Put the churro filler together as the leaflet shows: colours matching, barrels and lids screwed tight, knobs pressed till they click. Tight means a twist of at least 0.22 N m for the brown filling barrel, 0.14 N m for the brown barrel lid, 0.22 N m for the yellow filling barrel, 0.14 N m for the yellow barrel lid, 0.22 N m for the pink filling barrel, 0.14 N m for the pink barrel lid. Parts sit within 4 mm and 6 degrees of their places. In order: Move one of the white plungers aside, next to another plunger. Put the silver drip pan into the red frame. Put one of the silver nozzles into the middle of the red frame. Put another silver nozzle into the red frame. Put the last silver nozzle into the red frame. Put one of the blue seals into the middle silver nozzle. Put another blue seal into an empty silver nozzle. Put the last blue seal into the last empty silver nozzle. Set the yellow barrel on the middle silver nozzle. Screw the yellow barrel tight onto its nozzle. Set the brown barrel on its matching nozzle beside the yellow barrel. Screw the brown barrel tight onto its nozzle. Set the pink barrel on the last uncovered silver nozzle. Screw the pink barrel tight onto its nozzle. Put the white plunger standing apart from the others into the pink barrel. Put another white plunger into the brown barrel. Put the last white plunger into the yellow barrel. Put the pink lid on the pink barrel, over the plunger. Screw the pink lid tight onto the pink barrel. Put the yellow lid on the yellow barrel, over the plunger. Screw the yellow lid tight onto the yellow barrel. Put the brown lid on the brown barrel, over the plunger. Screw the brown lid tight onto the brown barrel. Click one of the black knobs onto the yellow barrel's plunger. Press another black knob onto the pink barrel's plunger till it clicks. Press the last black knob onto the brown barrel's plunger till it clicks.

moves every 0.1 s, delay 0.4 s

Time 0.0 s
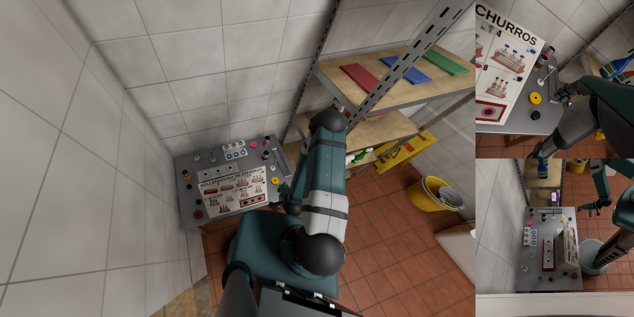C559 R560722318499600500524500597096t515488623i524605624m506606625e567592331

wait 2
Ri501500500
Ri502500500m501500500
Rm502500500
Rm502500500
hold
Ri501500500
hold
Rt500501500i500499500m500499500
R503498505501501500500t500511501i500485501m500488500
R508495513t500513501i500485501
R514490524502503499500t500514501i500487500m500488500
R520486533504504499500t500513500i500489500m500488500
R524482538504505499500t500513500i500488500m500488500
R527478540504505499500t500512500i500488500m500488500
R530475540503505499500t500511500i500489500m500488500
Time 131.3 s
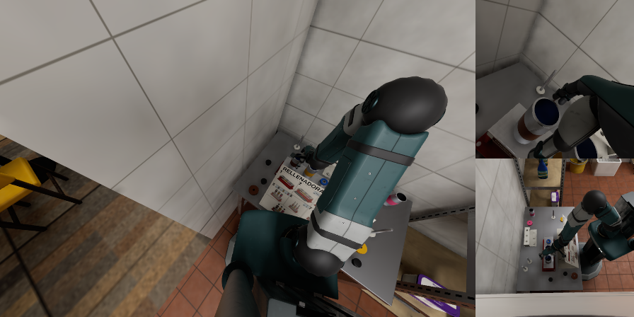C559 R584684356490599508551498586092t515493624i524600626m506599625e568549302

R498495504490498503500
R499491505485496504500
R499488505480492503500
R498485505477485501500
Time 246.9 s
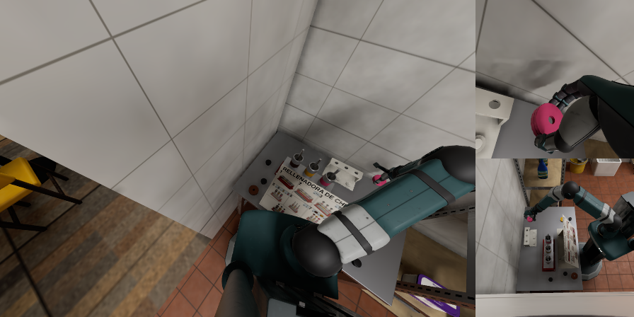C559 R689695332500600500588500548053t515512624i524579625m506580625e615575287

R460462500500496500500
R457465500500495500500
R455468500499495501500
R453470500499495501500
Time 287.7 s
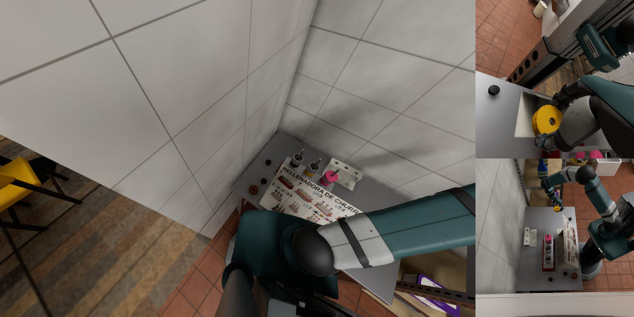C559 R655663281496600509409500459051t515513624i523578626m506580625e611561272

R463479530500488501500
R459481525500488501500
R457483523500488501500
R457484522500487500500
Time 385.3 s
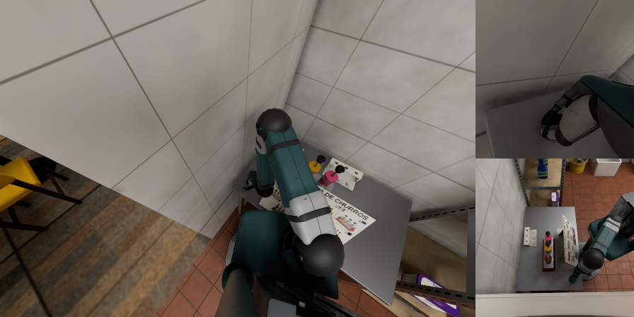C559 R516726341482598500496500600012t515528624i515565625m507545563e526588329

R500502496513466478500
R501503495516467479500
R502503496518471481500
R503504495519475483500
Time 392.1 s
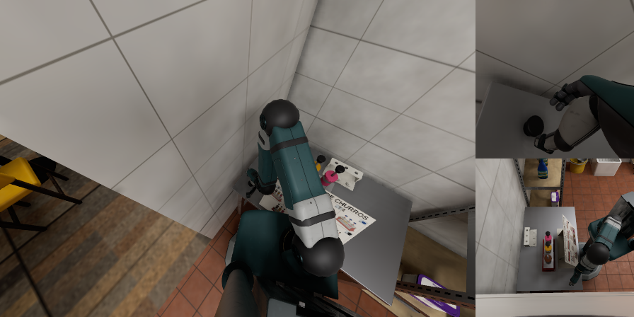C559 R520719340502600502469498595055t515513625i523582625m506582625e527580326

R500508499
R500516498
R500520499
R500518499
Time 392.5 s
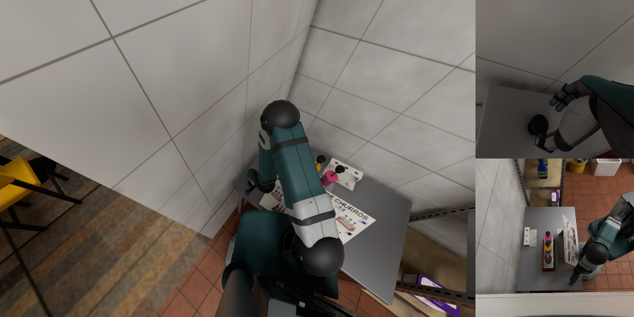C559 R520720340500600500474500596054t515512625i524581625m506581625e528580326

R500511500
R500504500
hold
hold
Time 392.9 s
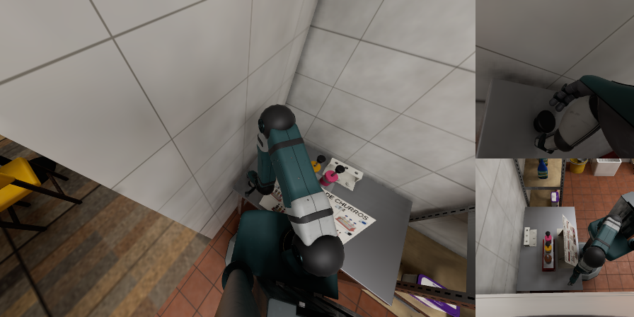C559 R520726339500600500473500596054t515512625i524581625m506581625e527585328

Rt500505500i500495500m500495500
hold
Ri500495500m500495500
Rt500504500i500495500m500495500
Rt500504500i500495500m500495500
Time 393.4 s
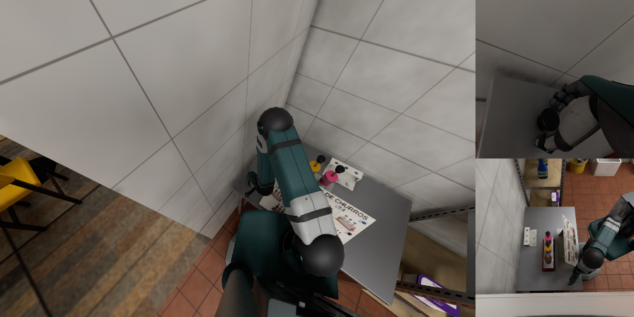C559 R520728339500600500473500596052t515513625i524580626m506580625e527589330

Rt500504500i500495500m500495500
Rt500505500i500495500m500495500
Rt500505500i500495500m500495500
Rt500501500i500494500m500495500
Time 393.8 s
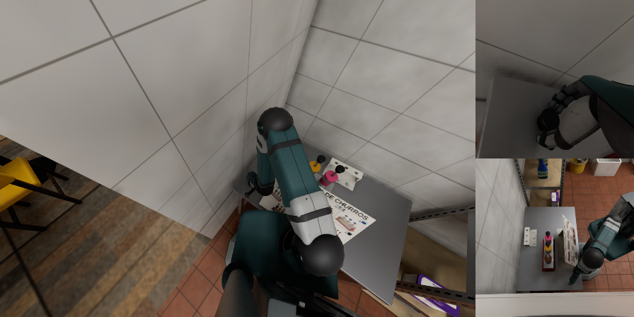C559 R520728339500600500473500596041t515518625i524574626m506574625e527589330

Rt500505499i500498499m500498499
Rt501512497i499496498m500496498
Rt501519495i499495498m500495497
R500498500t501517496i499493498m500493497
R500489500i499491498m500492497
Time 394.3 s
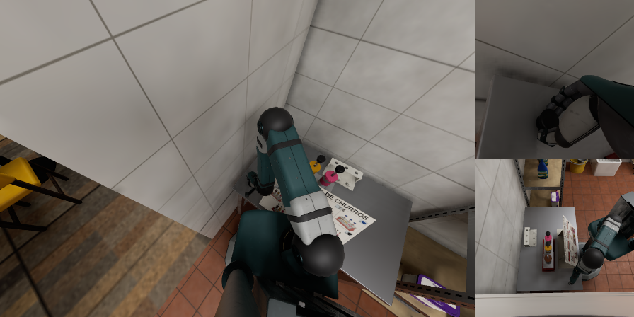C559 R520728339500600500473500596033t515520625i524568626m506568626e527589330

R501479500
R504467501501501500500
R509458502500503500500
R514451504500505500500
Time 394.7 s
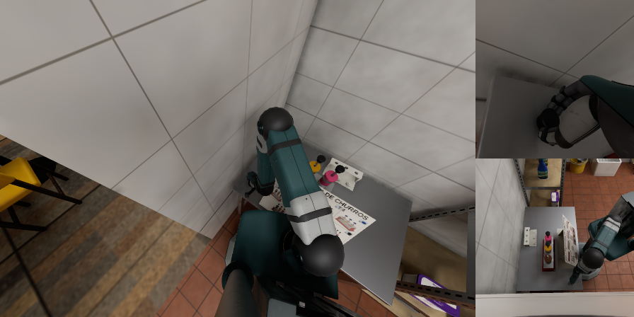C559 R520728339500600500473500596031t515523624i524569625m506569625e527588330

R517447505500505500500
R519446506500506500500
R520447507500506500500
R522448509500507500500
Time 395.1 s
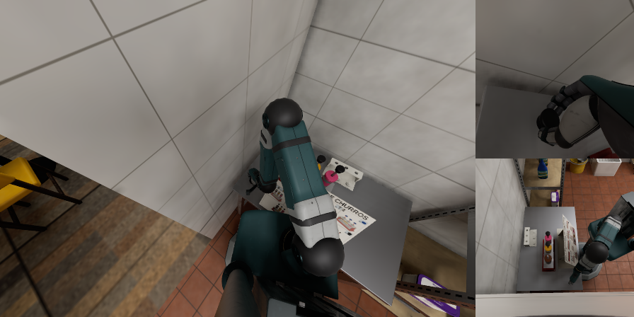C559 R522713340500600500476500597031t515523624i524569625m506569625e532570322

R524450513499508500500
R527453517499508500500
R530456522500509499500
R534462526500510499500
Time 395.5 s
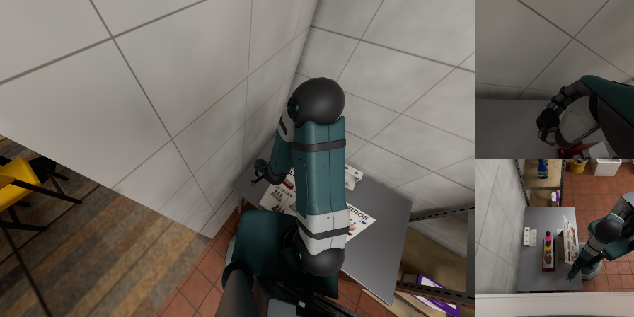C559 R529693342500600501483499599031t515523624i524569625m506569625e538553309

R538467529500510500500
R541468526500511500500
R544468519500511500500
R547467507500511499500
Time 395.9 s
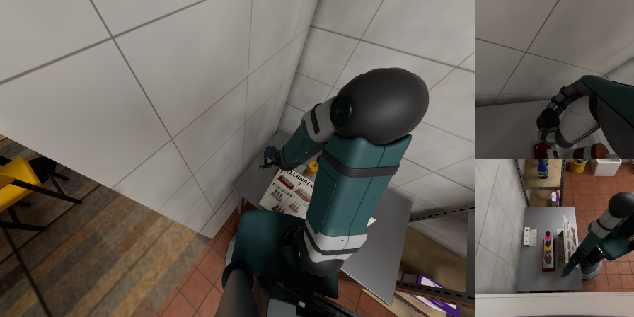C559 R541671350500600500497500600031t515523624i524569625m506569625e548537286

R548468497500512499500
R549475494500512499500
R548485494500512499500
R539497498500509499500
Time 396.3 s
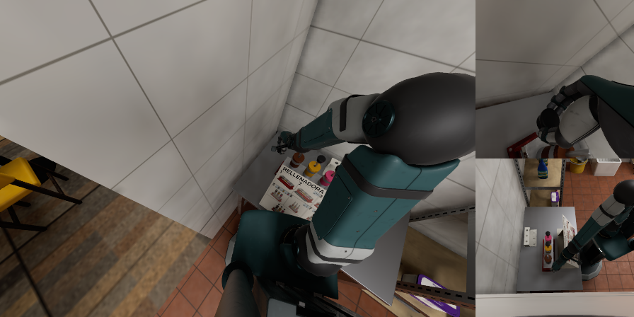C559 R555660359499600500511500599031t515523624i524569625m506569625e551534280

R529505502500506500500
R516507502
R507503500500501500500
hold
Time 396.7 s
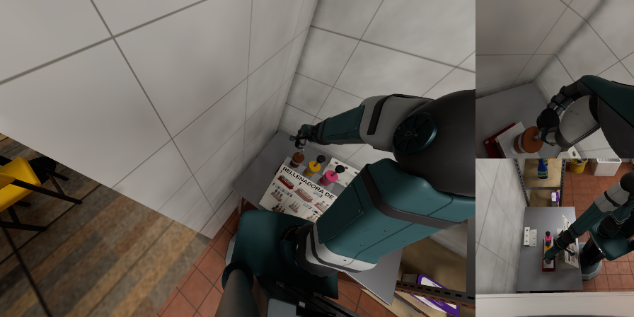C559 R575649357500600500529500596031t515523624i524569625m506569625e554532272

hold
hold
hold
R501508501500501500500
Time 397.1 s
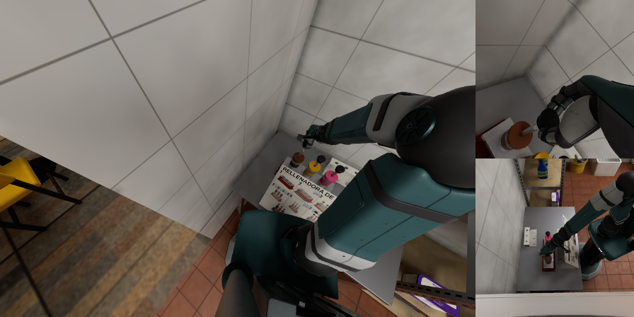C559 R581651358500600500533500595031t515523624i524569625m506569625e556533273

R502515501499502501500
R502519502499502502500
R502518502499502501500
R501514501
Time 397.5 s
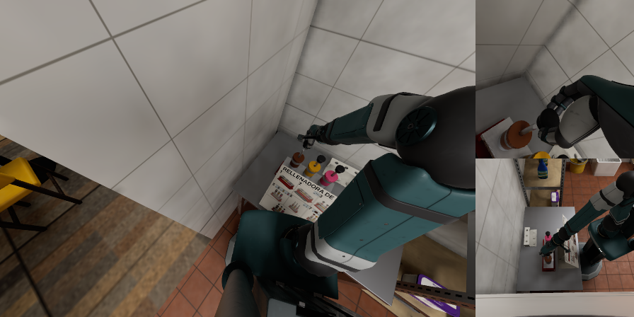C559 R581651358500600500533500594031t515523624i524569625m506569625e556533273

R500510500
R500509500500500500500
R500508500
R500505500
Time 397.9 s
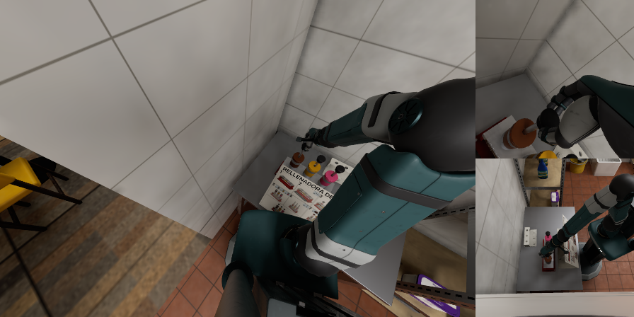C559 R582658358498600499535502594031t515523624i524569625m506569625e558535280

hold
hold
hold
R500503500t502519495i499490498m499490497
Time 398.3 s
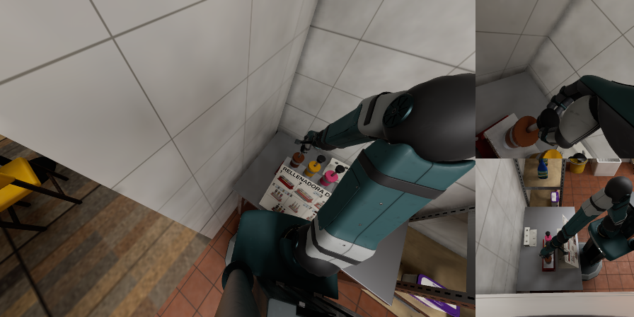C559 R582662359498600499535502594031t515523624i524569625m506569625e560537284

R500506500t503530490i498484496m499485495
R500508500t504535487i498482494m499483493
R500511500
R500512500t504535487
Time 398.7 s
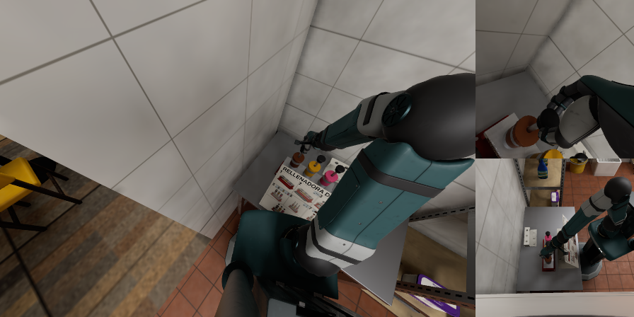C559 R582662359498600499535502594031t515523624i524569625m506569625e560537284

R501510501i497484495m500486495
R501504500t503527490i497485496m500489496
Rt503528489
Rt503530488i498483495m500487495
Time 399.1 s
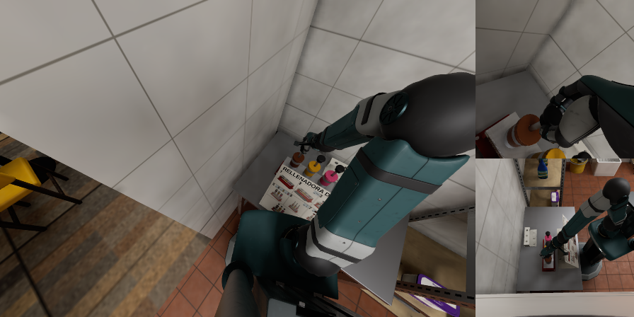C559 R582665359498600499535502594019t516530623i524565624m505563623e561538287

R500504500
Rt502523492i498487496m500491497
R500503500t501508498i499496499m500497499
R500502500t500499500i499501500m500501500
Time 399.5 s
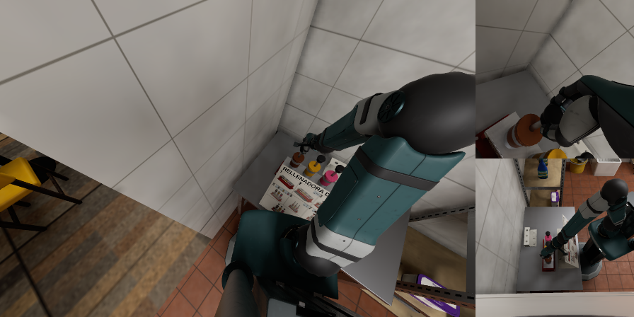C559 R582666359498600499535501594020t516529623i524565625m505563623e561538287

Rt500497500i499503500m500503500
Rt500496500i500505500m500505500
Rt500485500i500516500m500517501
Ri500513501m501515502
